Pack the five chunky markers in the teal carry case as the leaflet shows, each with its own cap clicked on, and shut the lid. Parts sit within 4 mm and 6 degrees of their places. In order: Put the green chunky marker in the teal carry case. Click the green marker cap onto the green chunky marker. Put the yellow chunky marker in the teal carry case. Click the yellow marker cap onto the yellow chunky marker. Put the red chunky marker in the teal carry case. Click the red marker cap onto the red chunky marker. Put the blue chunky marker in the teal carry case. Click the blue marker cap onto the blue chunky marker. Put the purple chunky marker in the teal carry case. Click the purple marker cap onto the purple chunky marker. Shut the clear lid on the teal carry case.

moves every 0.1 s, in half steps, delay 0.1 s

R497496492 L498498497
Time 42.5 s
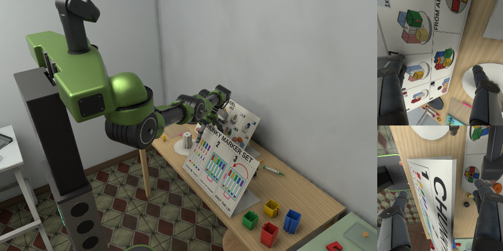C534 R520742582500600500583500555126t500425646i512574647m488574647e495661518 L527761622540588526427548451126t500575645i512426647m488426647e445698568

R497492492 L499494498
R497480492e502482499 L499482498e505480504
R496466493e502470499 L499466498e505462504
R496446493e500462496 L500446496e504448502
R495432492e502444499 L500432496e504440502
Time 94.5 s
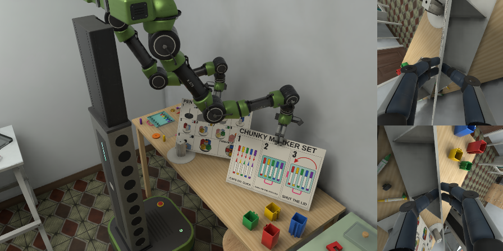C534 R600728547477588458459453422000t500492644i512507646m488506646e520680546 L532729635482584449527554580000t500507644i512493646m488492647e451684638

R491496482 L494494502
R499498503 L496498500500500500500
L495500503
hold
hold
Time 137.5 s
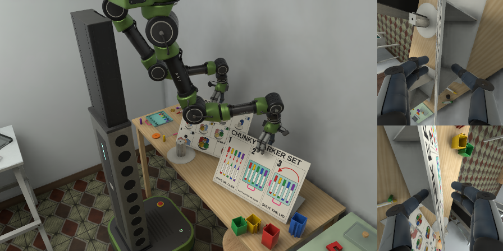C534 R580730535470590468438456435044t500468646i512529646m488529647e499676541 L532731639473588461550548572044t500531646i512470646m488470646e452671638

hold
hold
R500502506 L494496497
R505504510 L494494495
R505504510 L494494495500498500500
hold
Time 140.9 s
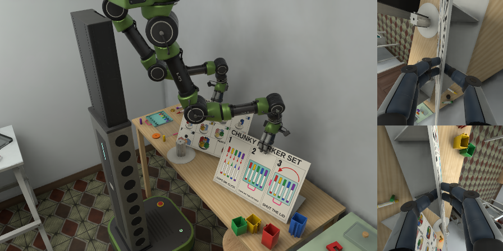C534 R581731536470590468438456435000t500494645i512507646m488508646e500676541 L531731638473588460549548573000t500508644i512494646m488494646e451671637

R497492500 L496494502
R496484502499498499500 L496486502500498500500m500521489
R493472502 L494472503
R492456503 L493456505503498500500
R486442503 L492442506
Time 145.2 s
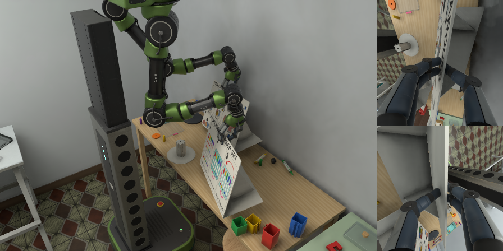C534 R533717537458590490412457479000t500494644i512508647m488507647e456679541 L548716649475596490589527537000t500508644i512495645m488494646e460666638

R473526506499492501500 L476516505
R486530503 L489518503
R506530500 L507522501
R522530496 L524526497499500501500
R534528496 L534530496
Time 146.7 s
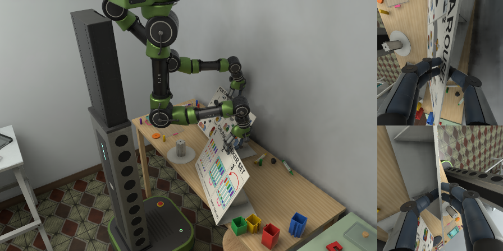C534 R540731536455589488414454478000t500493644i512507647m488507646e464680541 L556730648474596490589528536000t500510645i512495645m488495645e470659639

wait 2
R494500500t500518491i500481490m500483491 Lt500480490i500511495m500518490
Rt500506497i500493497m500494497 L497496500t500493497i500504498m500506497
Rt500499500i500501500m500501500 L497496500500500500500t500501500i500499500m500499500
Rt500498500i500502500m500502500 Lt500502500i500498500m500498500
Rt500497500i500503500m500503500 Lt500502499i500497500m500497500
R497496500t500497500i500504500m500504500 Lt500503499i500496500m500496500
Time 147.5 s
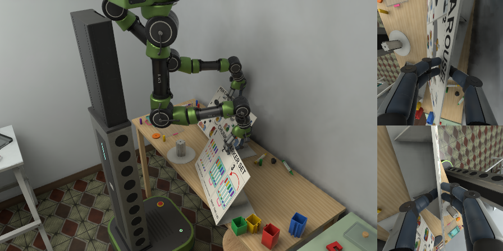C534 R541731536455589489414454479001t500491645i512509647m488509646e464680541 L557730648474596489589528536001t500512646i512494645m488494645e470659639

R501488501t500488500i500512500m500512500 L499490501501500499500t500512500i500486501m500485501
R509476502t500480500i500519500m500519500 L499478501501500496500t500521500i500478501m500478501
R517458505t500475500i500524500m500525500 L501460501503500494500t500524500i500474501m500474501
R524442506 L501444501504500490500t500515500
R524426506t500490500m500511500 L496430499505500488500i500489500m500489500
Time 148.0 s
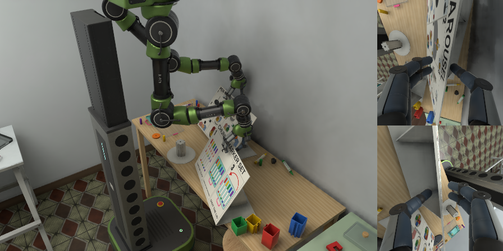C534 R542729536455589489414454479039t500471645i512527647m488527647e465680541 L557728648475596490589527537042t500532645i512473646m488473647e470660639

R522418506 L489422498505500488500
R517418505i500502500 L486422495505500488500
R512426505 L486430495504502490500
R507448504 L488450495502502491500
L491472498
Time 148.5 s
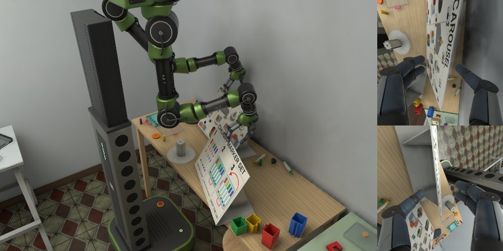C534 R546714537456589489414454479059t500462645i512537647m488538646e473680541 L557714648483598493591518537059t500539645i512463646m488462647e464664637

hold
hold
hold
hold
R501488469501498501500t500504500i500496500m500496500 L464502480499496501500t500504500i500496500m500496500
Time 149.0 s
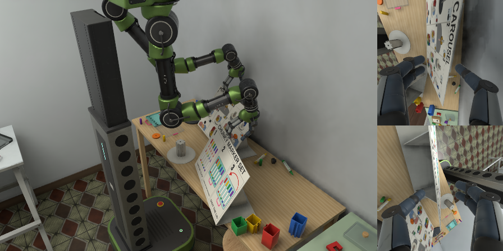C534 R547711538455589489414454479059t500462645i512538647m488538646e475680541 L556711648485599494592516537059t500539645i512463646m488462647e463665637

R505476435503496503500t500512500i500488500m500488500 L429506457497492500500t500510500i500489500m500490500
R509466392505492507500t500512500i500488500m500488500 L386522432496488499500i500490500
R512464362508488510500t500512500i500488500m500488500 L360534416496486499500
R514470342510486509500t500503499i500497499m500497499 L346552408496484502500t500503500m500497500
R516478331513484506500t500512496i500490497m500490497 L341564407494484503500
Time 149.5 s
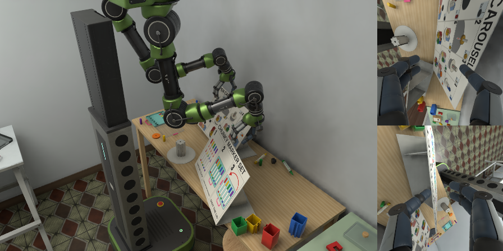C534 R549706522453587490417452474032t500475645i512525647m488525647e480680539 L540714637486599491589516542078t500548645i512453646m488453647e450672634

R516490328513484504500t500502500i500498500m500498500 L344576413496482504500
R517500329513484498500t500510498i500492499m500492499 L346586417495480506500
R516510331514486497500t500498502i500500501m500500501 L348594421496478507500
R515520338515486498500t500505499i500495499m500496499 L349600425496476510500
R511526351514486497500t500496502i500502501m500502501 L352606428496476510500
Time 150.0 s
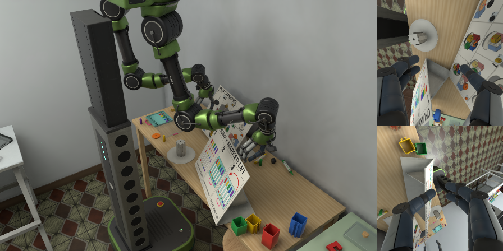C534 R553706489452588494421454461019t500482644i512518646m488518645e494677528 L510730620485598487583520553080t500549645i512452646m488452647e421680631

R511530369513488495500 L358608430496476510500
R508530393510490492500 L367604438498478509500
R506526419507494493500 L384596449498482509500
R502518450 L415588466497486506500
L447578481
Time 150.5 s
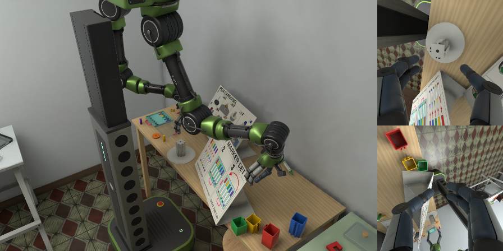C534 R555712466455589498422460452023t500479645i512520646m488520646e502671515 L485750607481597483573525564080t500549645i512452646m488452647e403680636

L473554491
L487530496
hold
hold
hold
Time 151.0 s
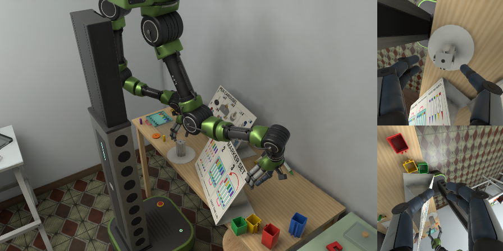C534 R555713464456590498422460452024t500479645i512520646m488520646e503671513 L480759605481596482570527566080t500549645i512452646m488452647e401680637

R497498500
L497504500
L499522499
L500544497
L500560497501498501500
L499564499
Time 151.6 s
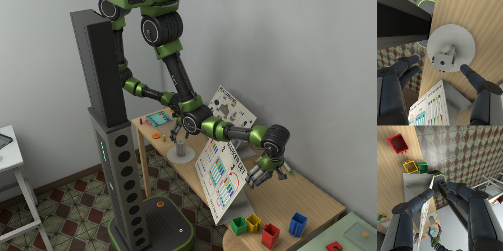C534 R555713464456590498422460452024t500479645i512520646m488520646e503671513 L480763605480596482570527566080t500549645i512452646m488452647e402680637

L497554500
L497540500
L497522500
hold
hold
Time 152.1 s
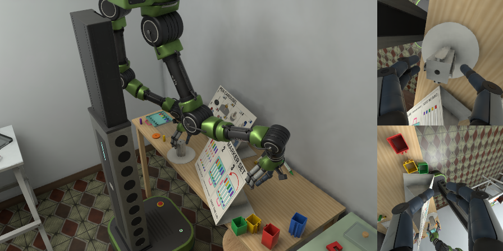C534 R556713464456590498422460452024t500479645i512520646m488520646e503671513 L480772605480596482570527566080t500549645i512452646m488452647e405680635

hold
Lt500496500i500505500m500504500
Lt500495500m500505500
Lt500495500i500506500m500505500
Lt500495500i500505500m500505500
Lt500495500i500505500m500505500
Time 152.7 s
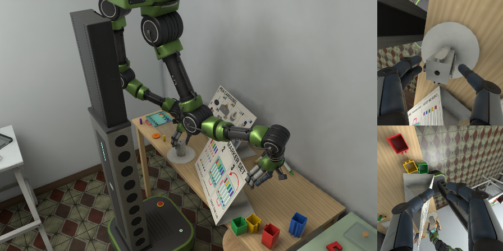C534 R555713464456590498422460452024t500479645i512520646m488520646e503671513 L480772605480596482570527566070t500544645i512457646m488457647e405680635

Lt500495500i500505500m500505500
Lt500495500i500505500m500505500
Lt500495500i500505500m500505500
Lt500495500i500505500m500505500
Lt500495500i500505500m500505500
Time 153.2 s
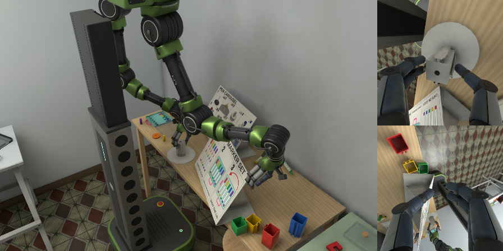C534 R555713464456590498422460452024t500479645i512520646m488520646e503671513 L480772605480596482570527566056t500537646i512465646m488464647e405680635

Lt500501500i500505500m500505500
Li500500501m500505500
Lt500496500i500502500m500502500
Lt500489498i500505499m500504499
L499500501t500484497i500510498m500508498
Lm500509498
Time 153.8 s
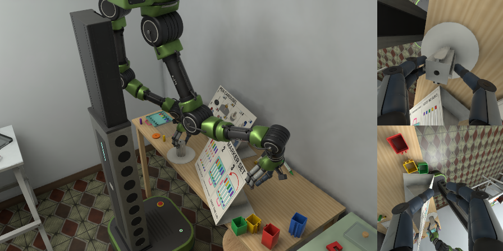C534 R555713464456590498422460452024t500479645i512520646m488520646e503671513 L480772605480596482570527566050t500534645i512467647m488468647e405680635

Lt500486497i500511498m500511498
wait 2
L502492510
L508486521
L517486540
L527490557
L531494566
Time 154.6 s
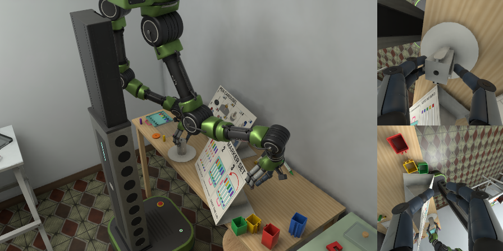C534 R555713464456590498422460452024t500479645i512520646m488520646e503671513 L482771608480596482570527566048t500533645i512468647m488468647e405680635

L533496568
L530496562
L525498553
L517504537
L510510522
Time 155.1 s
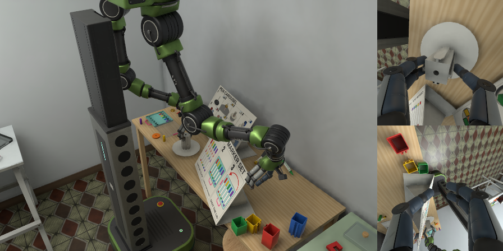C534 R556713464456590498422460452024t500479645i512520646m488520646e503671513 L488770620480596482570527566048t500533645i512468647m488468647e407680633

L502510513
hold
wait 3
L497498500t500493499i500506499m500506499
L497496500t500501500i500501500m500501500
Lt500501500i500498500m500498500
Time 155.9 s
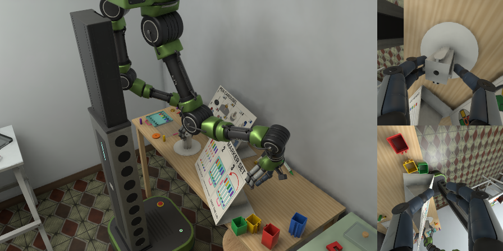C534 R555713464456590498422460452024t500479645i512520646m488520646e503671513 L489772623480596482570527566049t500534645i512467647m488468647e409680633

L497490500t500502500i500497500m500497500
L497464500t500503500i500496500m500496500
L493434505t500508500i500492500m500492500
L466414529t500513500i500487500m500487500
L432410560t500510500
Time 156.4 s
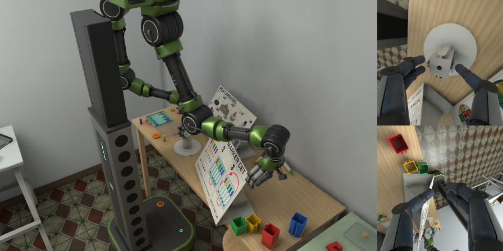C534 R556713464456590498422460452024t500479645i512520646m488520646e503671513 L489767623480596482570527567059t500539645i512463647m488463647e407680633

L397424590
L378440608499502499500
L375456608
L384466600
L403474582
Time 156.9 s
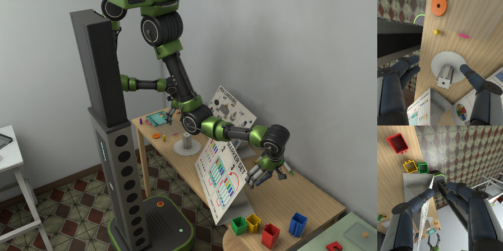C534 R555712464456590498422460452024t500479645i512520646m488520646e503671513 L470753640481596481570527566079t500549645i512452647m488453647e386677631

L424480566
L450488543
hold
hold
hold
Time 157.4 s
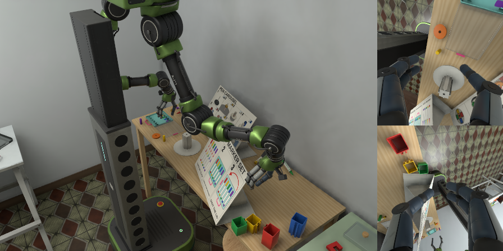C534 R555713463456590498422460452024t500479645i512520646m488520646e503671513 L458750650481596481570527566079t500549645i512452647m488453647e377673621

hold
hold
B500499500
B503492504
B509479511
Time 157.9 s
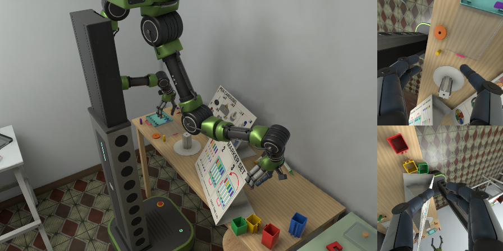C534 R556713464456590498422460452024t500479645i512520646m488520646e503671513 L458750650481596482570527566079t500549645i512452647m488453647e377673620

B515466518
B518457522
B519454523
B518457521
B514466516
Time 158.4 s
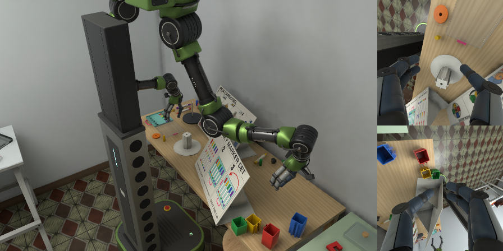C534 R581713461456590495426460446024t500479645i512520647m488520646e522671507 L471749641482596481566527571079t500549645i512452647m488453647e390673607

B508481510
hold
hold
hold
hold
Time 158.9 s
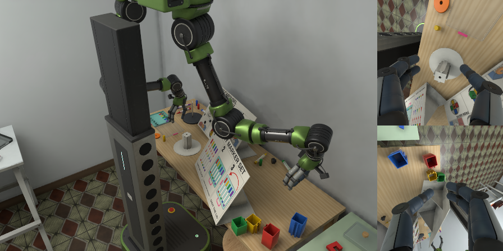C534 R589712462456590493427460445024t500479645i512520647m488520646e532671506 L474750639483596480564527572079t500549645i512452647m488453647e397673600

hold
hold
hold
hold
hold
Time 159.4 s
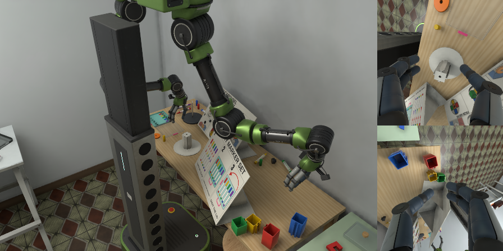C534 R590713461456590494427460444024t500479645i512520647m488520646e533671505 L476750638482596480564527572079t500549645i512452647m488453647e397673601

hold
hold
hold
hold
R487528509504498496500
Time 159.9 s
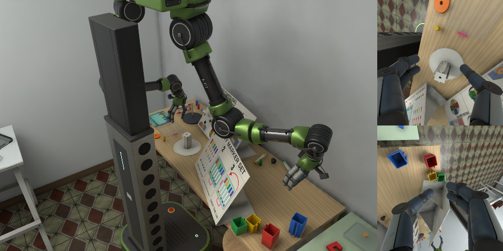C534 R590712461456590494427460445024t500479645i512520647m488520646e533671505 L475750638482596480564527572079t500549645i512452647m488453647e397673601

R471558518509494492500
R450596532515492487500
R439622540519492482500
R433640542519494480500
R430646542519496477500
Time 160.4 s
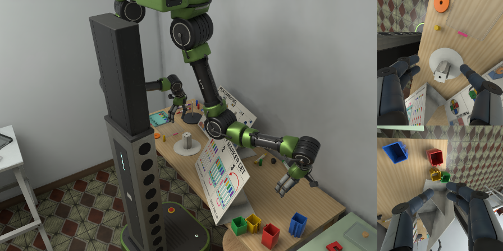C534 R583727466462593499427470439024t500479645i512520647m488520646e526674509 L475750638482596480564527572079t500549645i512452647m488453647e397673601

R430648542518500478500
R433644542515502478500
R439632540514504479500
R446616536511506482500
R462596527
